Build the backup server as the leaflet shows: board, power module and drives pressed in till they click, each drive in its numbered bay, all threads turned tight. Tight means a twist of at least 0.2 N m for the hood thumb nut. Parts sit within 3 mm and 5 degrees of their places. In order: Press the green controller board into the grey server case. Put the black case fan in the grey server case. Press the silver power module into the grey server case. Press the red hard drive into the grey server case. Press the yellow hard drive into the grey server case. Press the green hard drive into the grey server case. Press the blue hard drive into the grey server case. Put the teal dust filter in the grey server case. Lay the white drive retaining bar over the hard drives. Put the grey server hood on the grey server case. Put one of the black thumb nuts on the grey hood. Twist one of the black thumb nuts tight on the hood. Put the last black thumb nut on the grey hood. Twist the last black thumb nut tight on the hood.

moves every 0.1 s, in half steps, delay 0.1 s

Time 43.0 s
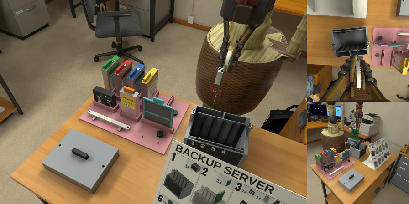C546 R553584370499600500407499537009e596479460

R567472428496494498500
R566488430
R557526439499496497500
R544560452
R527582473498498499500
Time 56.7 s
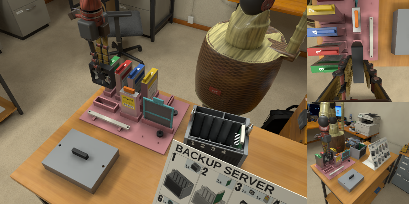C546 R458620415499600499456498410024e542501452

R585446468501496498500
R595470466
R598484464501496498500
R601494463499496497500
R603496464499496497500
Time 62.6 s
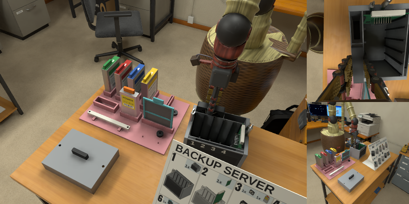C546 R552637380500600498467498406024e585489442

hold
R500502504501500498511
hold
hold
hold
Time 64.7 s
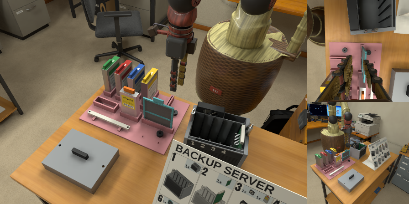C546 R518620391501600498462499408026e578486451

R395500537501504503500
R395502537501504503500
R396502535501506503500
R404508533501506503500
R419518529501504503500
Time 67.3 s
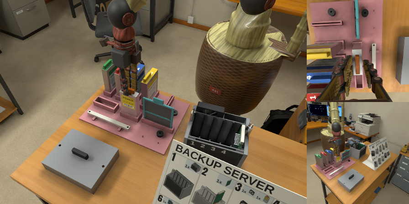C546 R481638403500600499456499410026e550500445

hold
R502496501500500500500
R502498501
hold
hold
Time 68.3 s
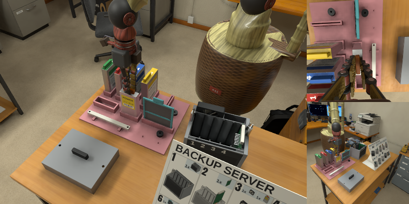C546 R481638403499600499456499410009e550500445

hold
hold
hold
R504494502
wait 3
R502482501
R502470501
R502464501
R502466501
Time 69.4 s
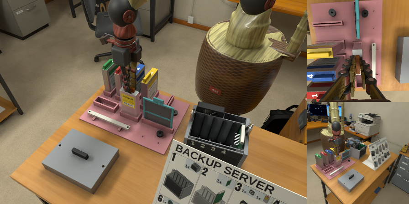C546 R481635403500600499456499410009e552499446

R502460501
R502452501
R502434501
R502414501
R506396501
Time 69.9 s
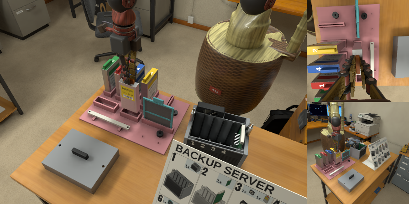C546 R481624403500600499456499410009e556495449

R517392502
R538396501
R558408500500498500500
R581428498500496500500
R598450495501496498500
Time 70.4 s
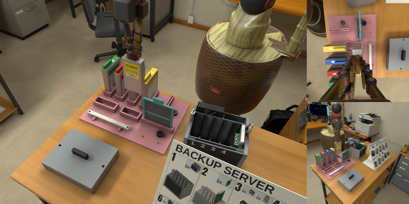C546 R488598403499600499456499410009e570485456

R608472489501496498500
R610486485499496497500
R610492481499496497500
R607492477499496497500
R607492473501494498500
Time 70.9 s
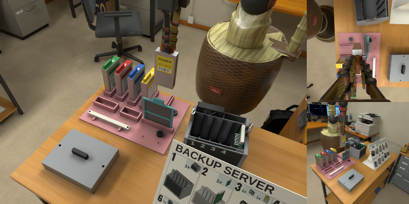C546 R516591400499600499459499409009e589479464

R607492468
R605492463499496497500
R603492459499496497500
R598492455499494497500
R597492452
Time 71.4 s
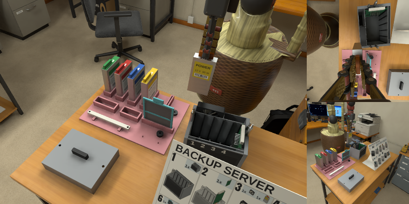C546 R545590390499600500463499407009e599478470

R595492447497496496500
R590496444497496496500
R577518449499496497500
R561540459498496499500
R534548477
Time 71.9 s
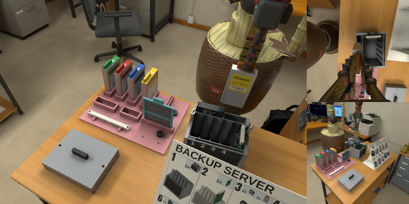C546 R569591376500600499467499406009e601478466

R512540495
R500524504
hold
hold
hold
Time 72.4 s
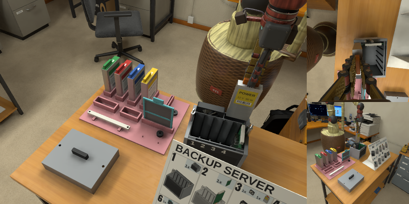C546 R573600373500600498467499405009e600479462

hold
hold
R498496504
R497496505
hold
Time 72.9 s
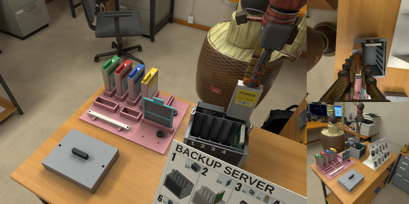C546 R573600373500600499468499405009e600479461

hold
hold
R500504504
R500514504
R500516504
R499512502
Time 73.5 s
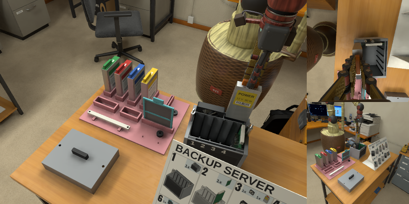C546 R573602373500600499468499405009e600480461

R498508504
R500506504
R500502504
hold
hold
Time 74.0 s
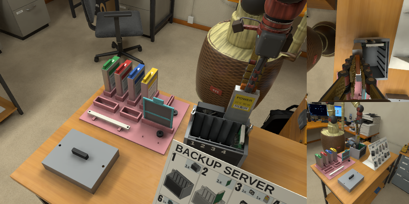C546 R573606373500600499467499405009e599480459

hold
R501520503
R501546503
R501564503
R501568503
R500572504
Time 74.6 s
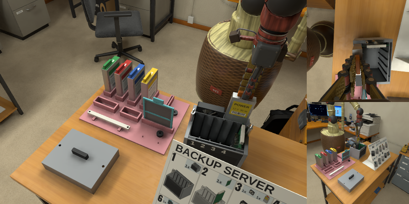C546 R573615373500600499467499405009e597482454

R500570504
R500560504
R500546504
R502532505
R502528505
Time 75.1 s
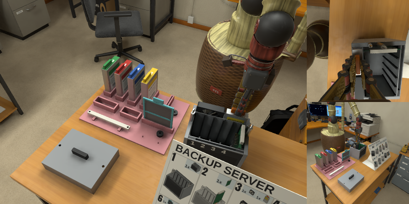C546 R573633373500600499467499405009e594487443

R500532504
R501532503501500498500
R500522504
R502520505
hold
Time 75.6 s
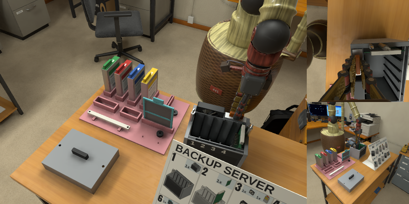C546 R573637373500600499467499405009e593489440

hold
R502504505
R502488505
R502486505
hold
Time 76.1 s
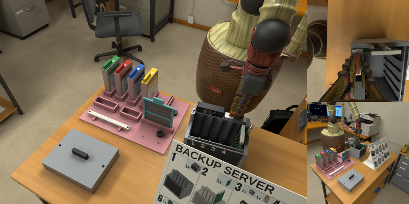C546 R573637373500600499467499406009e593489440

hold
R502486505498500499512
hold
hold
hold
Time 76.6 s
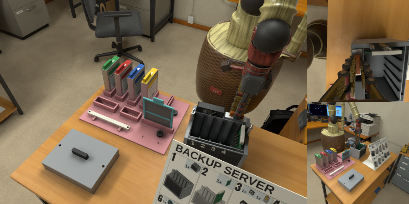C546 R573637373500600498467498406009e594489441

hold
hold
hold
R499500502
hold
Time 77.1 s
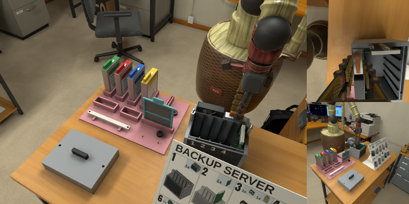C546 R573635373500600498467499406022e594488442

hold
hold
R498472504
R496446504500502500500
R483424512500508500500
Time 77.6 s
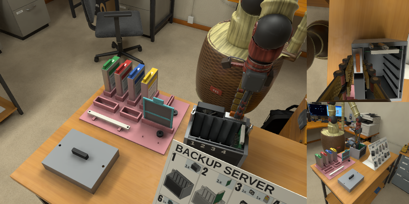C546 R573632373500600498467499406022e594488443

R468418524500516500500
R446436533500526500500
R430462542503532499500
R422484544503536499500
R422494546502538501500
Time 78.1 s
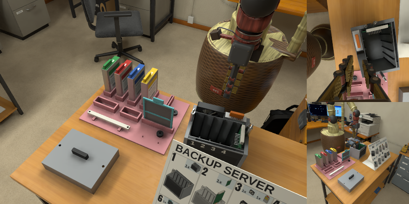C546 R560617381501600498448499414022e595482455

R422500549502538501500
R424500550502538501500
R422500549501536503500
R422500549501536503500
R422500549502538501500
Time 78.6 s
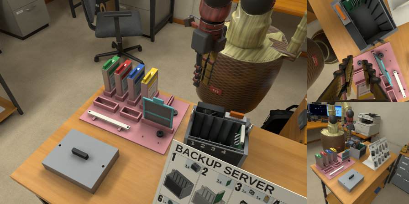C546 R539617393501600498422499437022e590482458

R421500548502538501500
R421500548501538503500
R422500549501538503500
R422500549501538503500
R422500546502536501500
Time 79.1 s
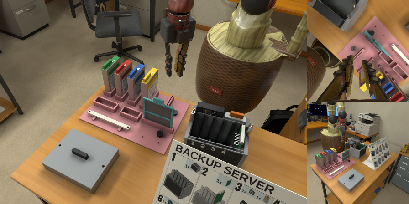C546 R518617405501600498405500467022e583483459

R422500546502536501500
R421500548501538503500
R422500549501538503500
R423498547502538501500
R423500547502538501500
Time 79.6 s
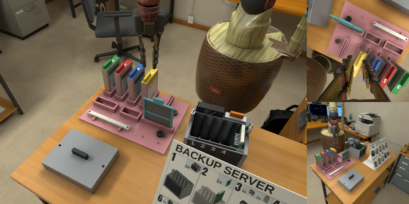C546 R497618417501600498400501501022e572486459

R423500547501536503500
R423500547501536503500
R424500545501536503500
R433510541502534501500
R443520534502530501500
